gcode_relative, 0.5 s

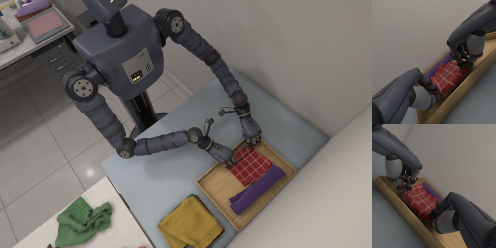R 591 61 842, 38 14 -91, 88 23 41, 0, tips 17 39 124, 21 52 126, 5 52 124, -12 47 121, -27 49 110. L 603 179 843, 35 -20 -91, -84 37 -40, 0, tips 16 -40 124, 22 -52 126, 5 -50 124, -13 -46 122, -28 -49 109. Base. Camera 739 -272 1835, -39 29 -88, 70 71 -8

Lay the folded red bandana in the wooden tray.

T1 G91 G1 X4.5 Y-0.4 Z13.9 A0.0 B0.0 C0.0 S29.9
T1 M100 (thumb) -5.0 -51.7 19.8
T1 M100 (index) 2.3 41.1 10.8
T1 M100 (middle) -0.8 24.3 5.2
T1 M100 (ring) -0.3 20.1 0.5
T1 M100 (little) -1.1 20.7 0.6
T2 G91 G1 X4.1 Y-0.6 Z13.6 A0.0 B0.0 C0.0 S29.7
T2 M100 (thumb) -4.8 50.5 18.7
T2 M100 (index) 3.4 -41.8 11.5
T2 M100 (middle) -0.6 -26.2 5.2
T2 M100 (ring) 0.0 -21.5 -0.1
T2 M100 (little) -0.1 -20.4 0.3
